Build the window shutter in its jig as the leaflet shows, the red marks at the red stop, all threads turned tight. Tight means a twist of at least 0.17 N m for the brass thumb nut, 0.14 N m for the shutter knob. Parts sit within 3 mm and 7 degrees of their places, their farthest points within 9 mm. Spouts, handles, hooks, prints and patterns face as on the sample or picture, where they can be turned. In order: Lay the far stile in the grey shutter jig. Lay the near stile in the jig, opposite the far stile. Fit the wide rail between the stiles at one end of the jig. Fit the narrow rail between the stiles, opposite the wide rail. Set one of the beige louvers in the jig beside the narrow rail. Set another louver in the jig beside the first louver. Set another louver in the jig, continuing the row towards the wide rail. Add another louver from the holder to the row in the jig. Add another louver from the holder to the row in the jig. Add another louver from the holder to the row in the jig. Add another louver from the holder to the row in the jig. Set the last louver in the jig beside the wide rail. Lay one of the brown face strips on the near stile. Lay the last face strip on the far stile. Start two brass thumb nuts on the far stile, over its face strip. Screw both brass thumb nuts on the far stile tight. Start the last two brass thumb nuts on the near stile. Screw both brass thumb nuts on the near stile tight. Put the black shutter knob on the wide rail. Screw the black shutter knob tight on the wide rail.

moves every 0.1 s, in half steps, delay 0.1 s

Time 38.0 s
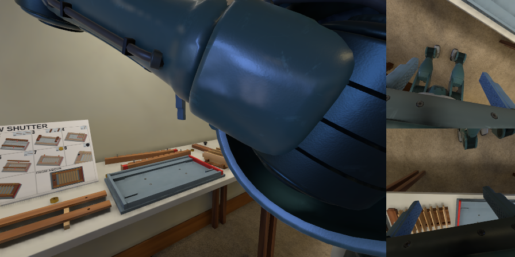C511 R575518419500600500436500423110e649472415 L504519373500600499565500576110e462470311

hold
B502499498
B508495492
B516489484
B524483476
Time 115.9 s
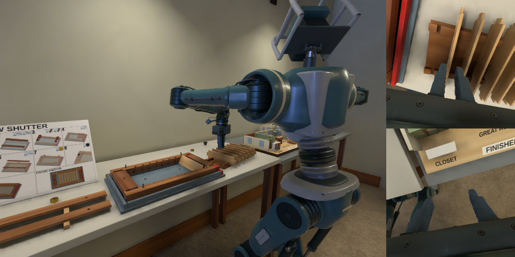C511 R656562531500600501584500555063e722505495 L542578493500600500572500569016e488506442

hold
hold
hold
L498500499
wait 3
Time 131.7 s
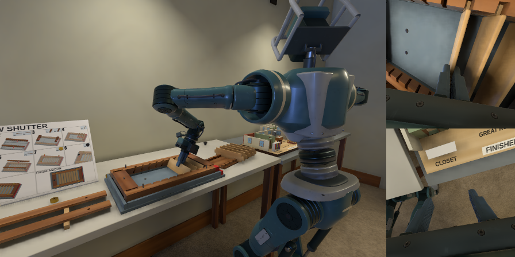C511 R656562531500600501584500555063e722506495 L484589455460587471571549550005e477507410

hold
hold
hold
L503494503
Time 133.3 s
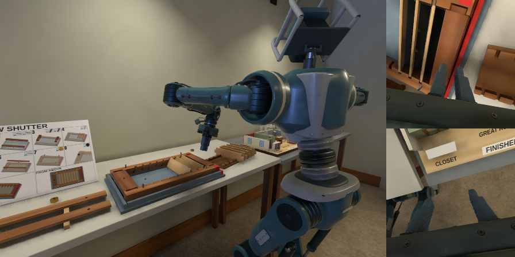C511 R656562531500600501584500555063e722506495 L518576479478596481574530560016e484504434

L594504568514494483500
L591502566516494483500
L589502567516494483500
L581502559514496485500e537506545
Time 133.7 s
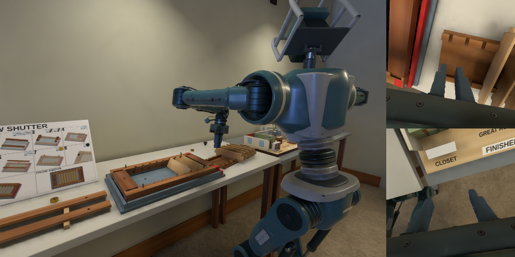C511 R656562531500600501584500555063e722506495 L541577495492599491574512566016e493508450

L567502549511496488500
L549502537508496491500
L532502524506498494500
L519500513
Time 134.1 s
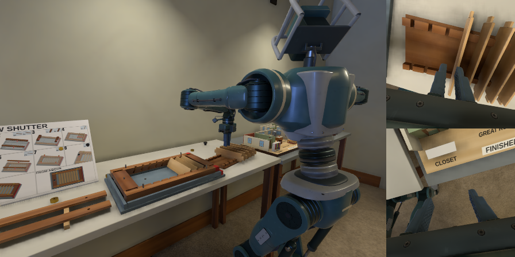C511 R656562531500600501584500555063e722505495 L553577504499600497572503569016e499509455

hold
L501500502
hold
hold
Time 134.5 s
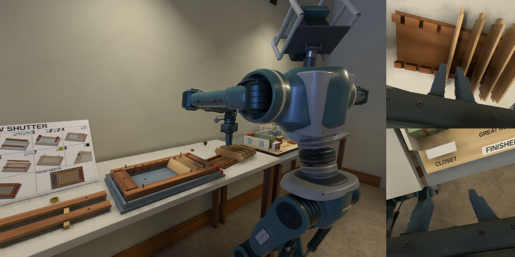C511 R656562531500600501584500555063e722505495 L555577506500600499572500569016e500509457

hold
hold
L498502499
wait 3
L500510500500500500504
L500522500
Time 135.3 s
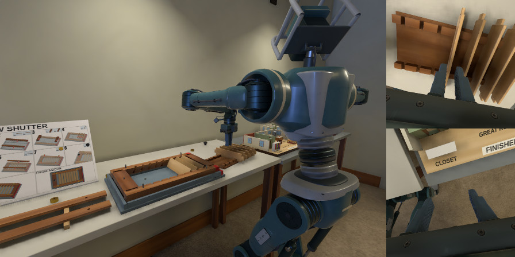C511 R656562531500600501584500555063e722505495 L555578506500600499572500569016e500509456

L502534499
L500538500
L500536500
L500532500
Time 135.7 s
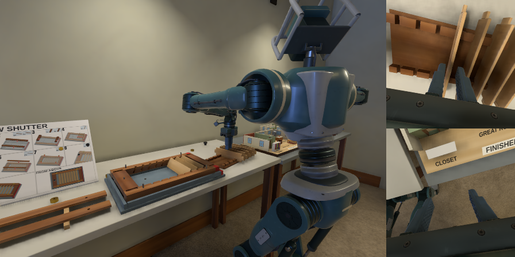C511 R656562531500600501584500555063e722505495 L555584506500600499572500569020e500513457

L500526500
L500520500
L500512500
hold
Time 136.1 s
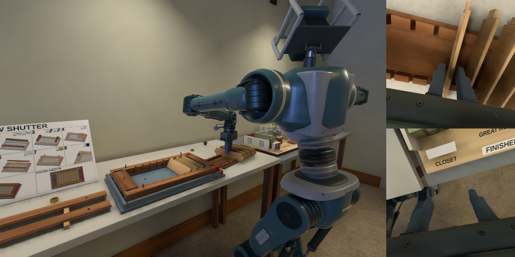C511 R656562531500600501584500555063e722505495 L555590506500600499572500569020e501516457

hold
hold
L500498500500500500480
hold
hold
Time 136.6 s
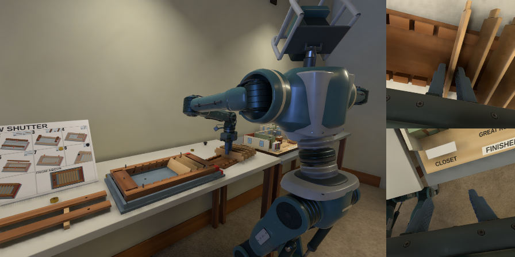C511 R656562531500600501584500555063e722505495 L555590506500600499572500569015e501516457

hold
hold
hold
L500494500
L500480500
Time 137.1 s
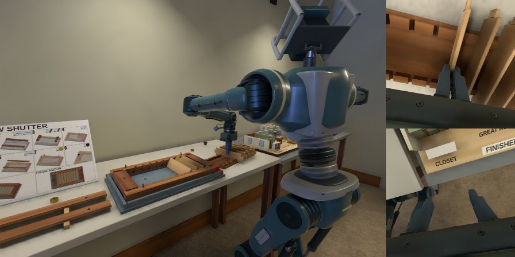C511 R656562531500600501584500555063e722505495 L555590506500600499572500569005e501516457

L498460501500498500500
L498440499500496500500
L491430492501488498500
L481428485503474497500
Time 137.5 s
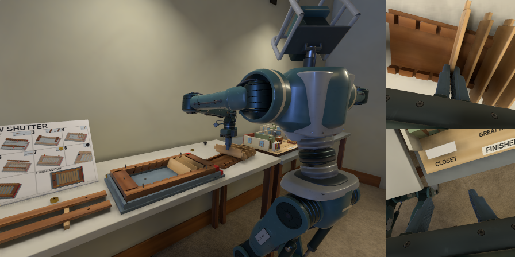C511 R656562531500600501584500555063e722505495 L555582506500600500571500570005e500512456

L468442476505458494500
L460466471506446494500
L455486468508438493500
L452496467509436495500
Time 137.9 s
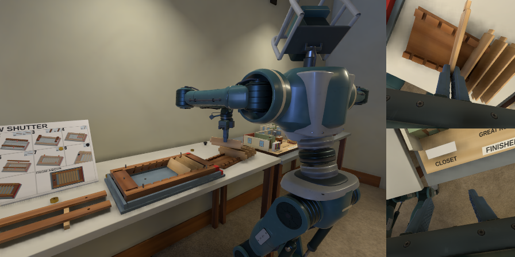C511 R656562531500600501584500555063e722505495 L549571501503600504549495587005e492507448

L452500467510436497500
L450500467511436496500
L448500468512436498500e470498436
L448500468511436501500e476496442
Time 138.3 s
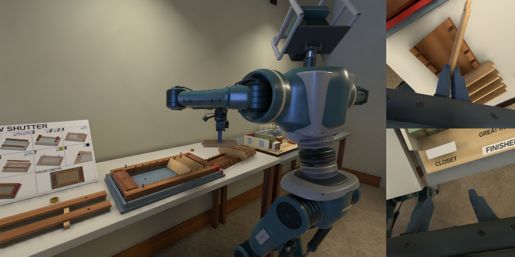C511 R656562531500600501584500555063e722505495 L538570494502599513504487599005e484507434

L448500468511436501500e481498445
L448500466511436503500
L447500464509436503500
L447500462510434505500
